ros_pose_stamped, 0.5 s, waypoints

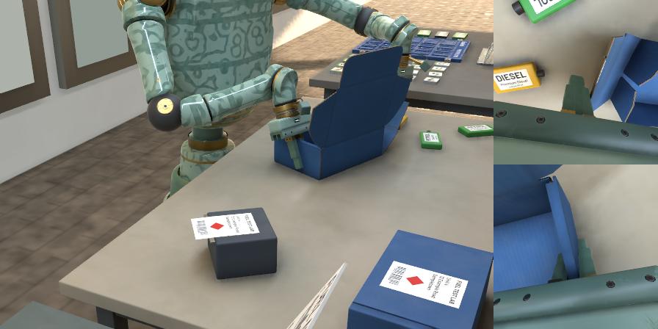R 456 -51 26, 39 0 -92, -1 -100 0, 9. L 447 316 94, 0 -9 -100, -1 -100 9, 0. Base. Camera 1364 -1011 589, -70 60 -40, 65 76 0
right_pose: {position: {x: 0.4563, y: -0.0509, z: 0.0256}, orientation: {x: -0.980, y: 0.007, z: -0.201, w: 0.001}}
right_gripper: {position: 0.0093}
left_pose: {position: {x: 0.4469, y: 0.3161, z: 0.0935}, orientation: {x: 0.999, y: -0.003, z: 0.001, w: 0.045}}
left_gripper: {position: 0.0000}
base: {forward: 0.0000, left: 0.0000, turn_left: 0.000}

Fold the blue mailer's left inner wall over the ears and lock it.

right_pose: {position: {x: 0.4564, y: -0.0510, z: 0.0235}, orientation: {x: -0.978, y: 0.008, z: -0.208, w: 0.000}}
right_gripper: {position: 0.0069}
left_pose: {position: {x: 0.4467, y: 0.2373, z: 0.1214}, orientation: {x: 0.997, y: -0.007, z: -0.004, w: 0.078}}
base: {forward: -0.0001, left: 0.0000, turn_left: 0.000}
